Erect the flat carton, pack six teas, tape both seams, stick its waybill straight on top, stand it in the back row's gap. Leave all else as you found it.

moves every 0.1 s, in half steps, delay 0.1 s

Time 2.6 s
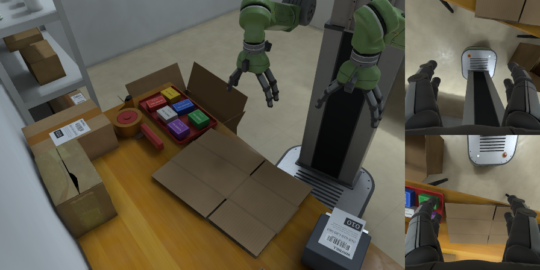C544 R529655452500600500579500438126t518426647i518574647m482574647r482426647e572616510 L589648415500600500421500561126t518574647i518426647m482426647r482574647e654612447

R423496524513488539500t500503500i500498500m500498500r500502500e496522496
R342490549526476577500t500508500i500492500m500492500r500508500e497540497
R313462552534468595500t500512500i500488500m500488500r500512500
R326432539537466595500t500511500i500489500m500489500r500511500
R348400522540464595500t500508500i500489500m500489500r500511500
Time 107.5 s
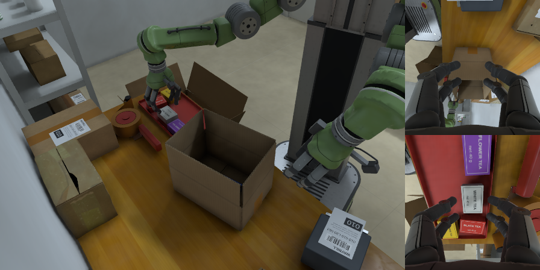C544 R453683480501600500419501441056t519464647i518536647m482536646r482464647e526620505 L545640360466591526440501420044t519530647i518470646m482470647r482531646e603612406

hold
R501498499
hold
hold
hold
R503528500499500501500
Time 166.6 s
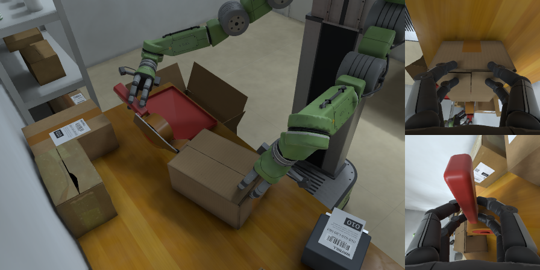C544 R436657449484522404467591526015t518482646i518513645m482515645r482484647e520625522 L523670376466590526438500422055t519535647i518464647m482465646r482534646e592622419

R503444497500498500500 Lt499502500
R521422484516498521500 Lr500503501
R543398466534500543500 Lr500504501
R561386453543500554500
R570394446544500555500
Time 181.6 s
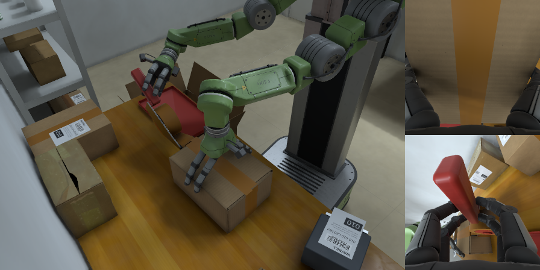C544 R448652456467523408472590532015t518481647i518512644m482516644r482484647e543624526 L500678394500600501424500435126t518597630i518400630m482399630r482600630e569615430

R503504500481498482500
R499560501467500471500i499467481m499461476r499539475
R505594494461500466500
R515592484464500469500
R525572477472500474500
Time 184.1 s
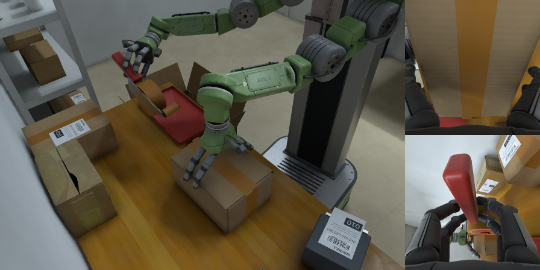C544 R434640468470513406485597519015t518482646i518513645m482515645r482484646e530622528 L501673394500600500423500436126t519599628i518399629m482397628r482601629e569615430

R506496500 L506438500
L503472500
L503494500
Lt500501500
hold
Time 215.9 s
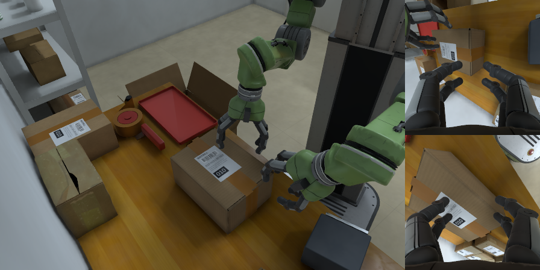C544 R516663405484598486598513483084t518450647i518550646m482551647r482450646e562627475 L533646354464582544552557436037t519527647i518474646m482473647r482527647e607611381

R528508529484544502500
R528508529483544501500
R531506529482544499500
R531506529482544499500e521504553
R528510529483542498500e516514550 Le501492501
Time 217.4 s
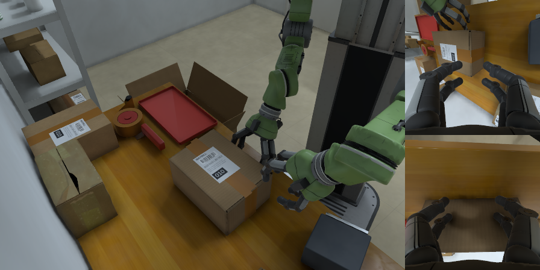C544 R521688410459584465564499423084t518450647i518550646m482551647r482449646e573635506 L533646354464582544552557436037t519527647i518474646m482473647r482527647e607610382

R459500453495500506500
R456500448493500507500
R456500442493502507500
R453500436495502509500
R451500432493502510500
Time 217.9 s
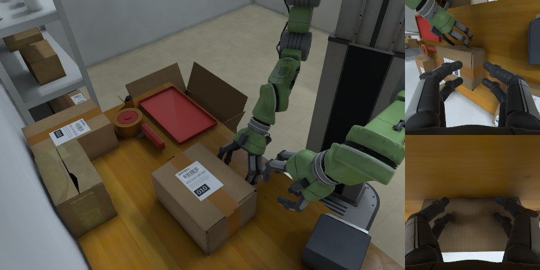C544 R509689396453580462563500422084t518450647i518550646m482551647r482449646e569639492 L533646354464582544552557436037t519527647i518474646m482473647r482527647e607610382

R450500431492502509500
R451500429492502509500
R450500428492502509500
R448500429493502510500
R450500431493502510500
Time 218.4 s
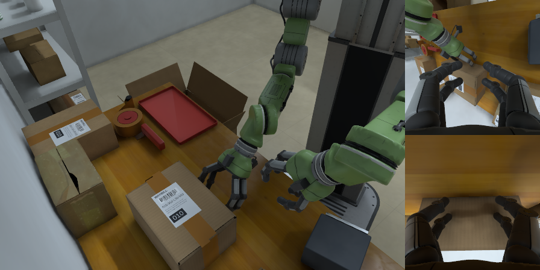C544 R495689377446573458561500421084t518450647i518550646m482551647r482449646e562641475 L533646354464582544552557436037t519527647i518474646m482473647r482527647e607610382

R453500434492502509500
R453500436492502509500
R451500441495502509500
R454500446495500509500
R459498453493500507500
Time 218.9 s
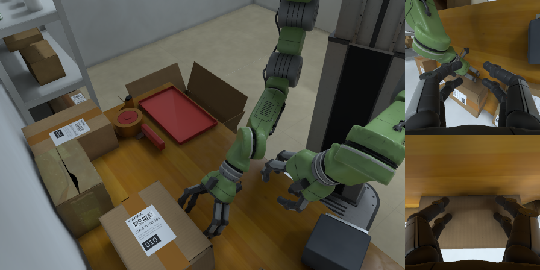C544 R481690359439566455560500420084t518450647i518550646m482551647r482449646e554640458 L533646354464582544552557436037t519527647i518474646m482473647r482527647e607610382

R462498462495500506500
R471494473
R510474504504500496500e501504501
R553448537511500486500e522510532
R572432554514500480500e527506539
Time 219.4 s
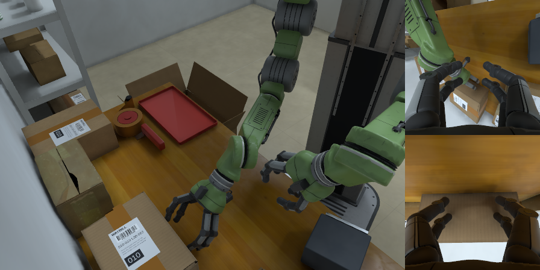C544 R477687354439565455559500420084t518450647i518550646m482551647r482449646e549638450 L532646354464582544552557436037t519527647i518474646m482473647r482527647e607610382

R572424554515500478500
R572424554516500480500
R567426549516500480500
R542452531511500486500
hold
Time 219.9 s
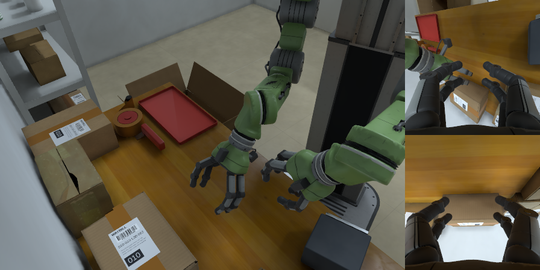C544 R495668367452580464560499420084t518450647i518550646m482551647r482449646e555637458 L533646354464582544552557436037t519527647i518474646m482473647r482527647e607610382

R504498504
hold
hold
hold
hold
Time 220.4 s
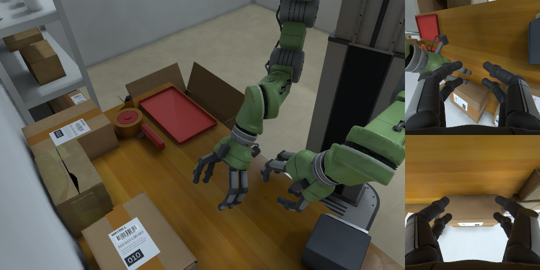C544 R496667368453581465559500420084t518450647i518550646m482551647r482449646e555636458 L533646354464582544552557436037t519527647i518474646m482473647r482527647e607610382

hold
hold
hold
hold
hold
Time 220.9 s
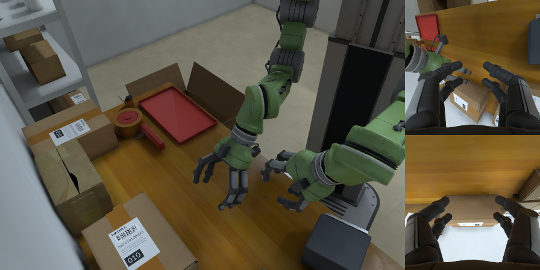C544 R496667368453581465559500420084t518450647i518550646m482551647r482449646e555636458 L533646354464582544552557436037t519527647i518474646m482473647r482527647e607610382

done
